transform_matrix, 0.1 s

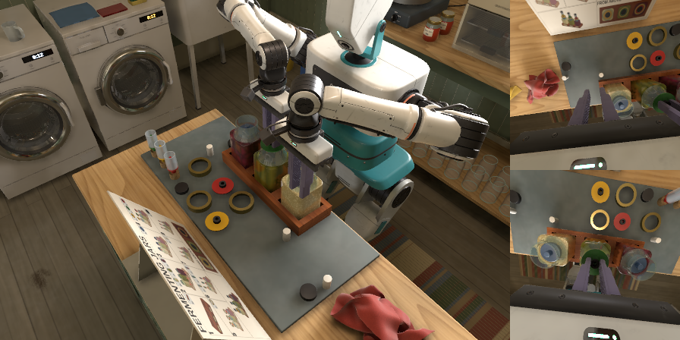R 376 -4 1087, 0 0 -100, 0 -100 0, 21. L 459 201 1128, 0 0 -100, 0 -100 0, 24. Base. Camera 887 641 1824, -40 -57 -72, -80 60 -3
right matrix: 1.000 -0.002 0.001 0.376 -0.002 -1.000 0.002 -0.004 0.001 -0.002 -1.000 1.087; gripper: 0.021
left matrix: 1.000 -0.005 -0.001 0.459 -0.005 -1.000 -0.001 0.201 -0.001 0.001 -1.000 1.128; gripper: 0.024
base: 0.000 0.000 0.000

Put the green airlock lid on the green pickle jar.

right matrix: 1.000 -0.003 0.001 0.376 -0.003 -1.000 0.000 -0.004 0.001 0.000 -1.000 1.085; gripper: 0.032
left matrix: 1.000 -0.005 -0.002 0.459 -0.005 -1.000 -0.001 0.201 -0.001 0.001 -1.000 1.128
